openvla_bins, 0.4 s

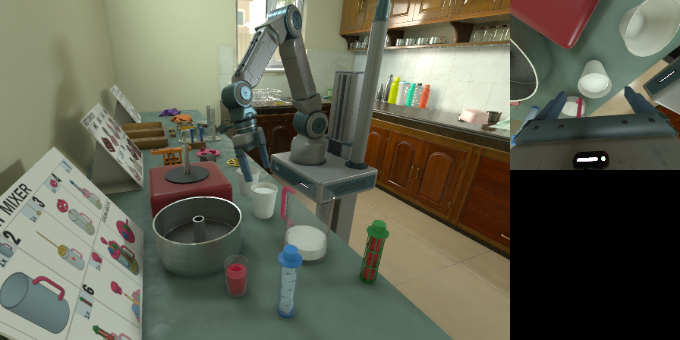R 9 2 796, 26 94 23, 45 -33 83, 110. Base. Camera 447, 1 -93 -38

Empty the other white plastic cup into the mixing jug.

128 130 127 126 128 125 255 128 128 128
